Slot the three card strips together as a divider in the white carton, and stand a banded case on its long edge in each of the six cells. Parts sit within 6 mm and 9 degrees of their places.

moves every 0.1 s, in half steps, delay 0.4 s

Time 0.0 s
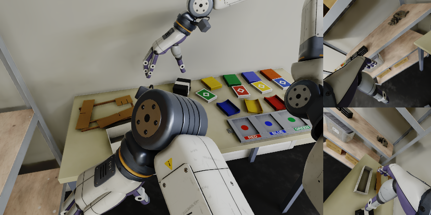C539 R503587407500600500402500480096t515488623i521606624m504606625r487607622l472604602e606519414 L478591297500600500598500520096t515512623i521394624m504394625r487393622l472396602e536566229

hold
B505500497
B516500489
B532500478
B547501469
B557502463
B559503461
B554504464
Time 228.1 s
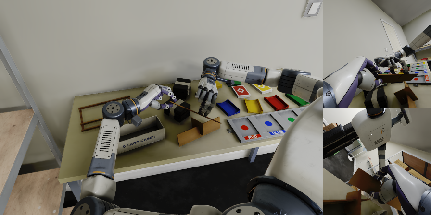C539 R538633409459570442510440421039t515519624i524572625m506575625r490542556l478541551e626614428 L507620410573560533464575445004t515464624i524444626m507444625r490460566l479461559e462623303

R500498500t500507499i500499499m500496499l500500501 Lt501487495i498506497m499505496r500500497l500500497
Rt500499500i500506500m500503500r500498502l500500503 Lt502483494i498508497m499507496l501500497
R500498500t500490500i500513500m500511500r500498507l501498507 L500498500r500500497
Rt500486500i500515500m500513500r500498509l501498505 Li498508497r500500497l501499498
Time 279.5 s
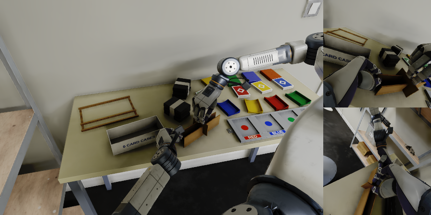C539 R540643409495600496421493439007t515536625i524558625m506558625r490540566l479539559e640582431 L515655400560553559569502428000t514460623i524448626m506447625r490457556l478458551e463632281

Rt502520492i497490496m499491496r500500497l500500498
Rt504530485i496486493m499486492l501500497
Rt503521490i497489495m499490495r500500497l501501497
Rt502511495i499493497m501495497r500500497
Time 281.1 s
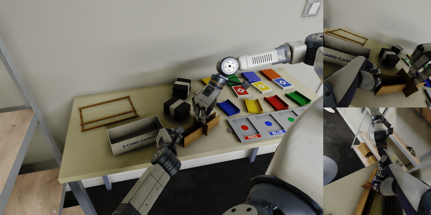C539 R540643409495600495422493438000t515545623i524553626m506552625r490541560l478540554e639583432 L515655400560553559569502428000t514460623i524448626m506447625r490457556l478458551e463632281

R502500502498496500500
R502500502498496500500
R500502502496496499500
R500502500
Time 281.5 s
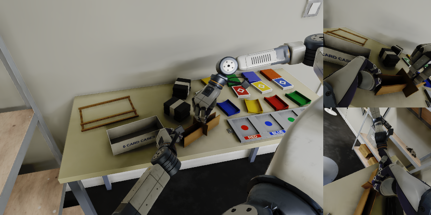C539 R540644409495600493424491436000t515544623i524553625m506552625r490541560l478540554e639584432 L515655400560553559569502428000t514460623i524448626m506447625r490457556l478458551e463632281

R500502500498498500500
R502502500498498500500
R502504502498498500500
R500506502498498500500
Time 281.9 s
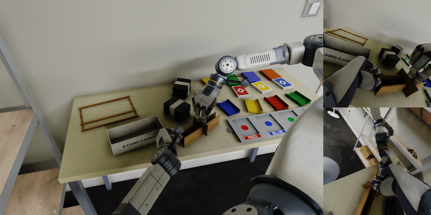C539 R540644410495599491425491434000t515544623i524553625m506552625r490541560l478540554e638584432 L515655400560553559569502428000t514460623i524448626m506447625r490457556l478458551e463632281

R498508502
R500510500
R500514500
R502516500
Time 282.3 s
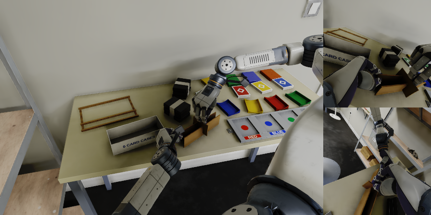C539 R541644410496599490426490433000t515544623i524553625m506552625r490541560l478540554e638585432 L515655400560553559569502428000t514460623i524448626m506447625r490457556l478458551e463632281

R502516500t500507498i499496499m500498500l501500501
R502514500t502518492i498490496m499493497l501500500
Rt503529485i496484493m499488494r500501499l500500499
Rr500501498l500501498
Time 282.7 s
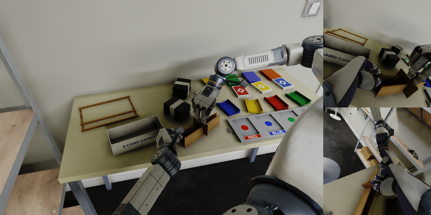C539 R540645410495599490426490433000t515544623i524553625m506551624r490541560l478540554e638585432 L515655400560553559569503428000t514460623i524448626m506447625r490457556l478458551e463632281

Rt503525487i495487494r500501497l500501498
Rt502526486l500501498
Rt502527485r500501498l500501498
Ri494487494
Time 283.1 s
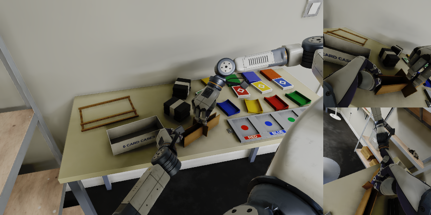C539 R540646409495599490426489433000t517548623i527549625m508549623r490542559l478540554e638586432 L515655400560553559569503428000t514461623i523449626m506447625r490457556l478458551e463632281

R500508502m497489494r499501499
R500510502i493488494
R500512502 Lt502485495
R500514502t502524487r500500499
